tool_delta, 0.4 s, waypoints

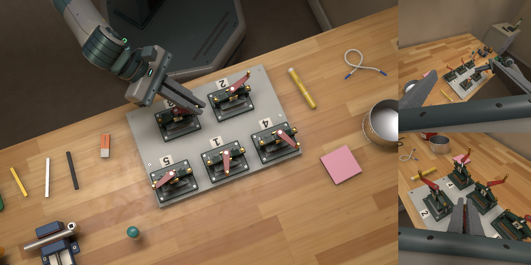R -21 1124 385, 74 60 -30, -38 0 -93, 7. L 336 743 636, -49 45 -75, -85 -41 31, 128. Camera 2064, -1 96 28, 100 2 0

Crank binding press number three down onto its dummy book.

R472568465499501501493 L500501500500500500500
